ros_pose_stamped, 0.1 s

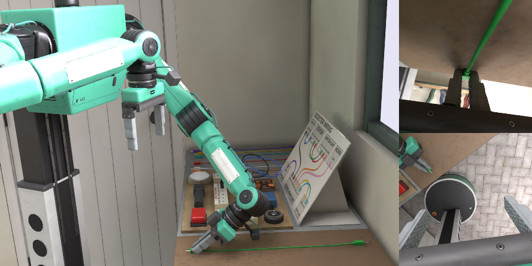R 456 -245 375, 0 0 -100, 1 -100 0, 110. L 483 -78 3, -69 -33 -64, 44 -90 0, 11. Base. Camera 1026 -1109 671, -43 86 -27, 90 43 -5
right_pose: {position: {x: 0.4558, y: -0.2449, z: 0.3753}, orientation: {x: -1.000, y: -0.005, z: 0.002, w: 0.000}}
right_gripper: {position: 0.1100}
left_pose: {position: {x: 0.4825, y: -0.0777, z: 0.0034}, orientation: {x: 0.883, y: 0.204, z: -0.412, w: 0.095}}
left_gripper: {position: 0.0108}
base: {forward: 0.0000, left: 0.0000, turn_left: 0.000}

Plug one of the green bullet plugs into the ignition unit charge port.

right_pose: {position: {x: 0.4565, y: -0.2454, z: 0.3751}, orientation: {x: -1.000, y: -0.005, z: 0.002, w: 0.000}}
left_pose: {position: {x: 0.4836, y: -0.0770, z: 0.0100}, orientation: {x: 0.884, y: 0.204, z: -0.410, w: 0.094}}
left_gripper: {position: 0.0004}
